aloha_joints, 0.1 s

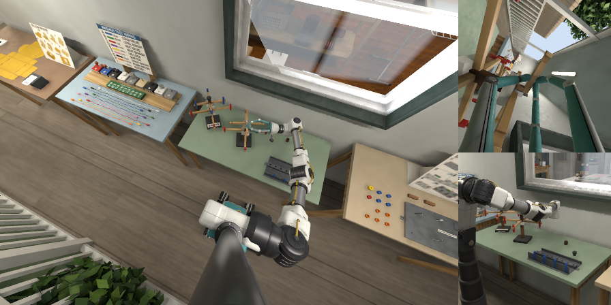R joints 60 11 -50 40 140 -91 -94, 597 118 293, -35 93 7, 3 -6 100, 5, tips 0 -15 198, 3 5 199, -3 5 199. Torso joints 423. Base. Camera 39 17 1179, 35 15 -92, 39 -92 0
[1.043, 0.192, -0.869, 0.706, 2.441, -1.590, -1.633, 0.03, 0.000, -0.015, 0.198, 0.003, 0.005, 0.199, -0.003, 0.005, 0.199, 0.423, 0.000, 0.000, 0.000]

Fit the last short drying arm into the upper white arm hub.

[1.056, 0.164, -0.856, 0.639, 2.433, -1.621, -1.653, 0.37, 0.000, 0.023, 0.180, -0.040, -0.023, 0.168, 0.039, -0.023, 0.169, 0.423, 0.000, 0.000, 0.000]
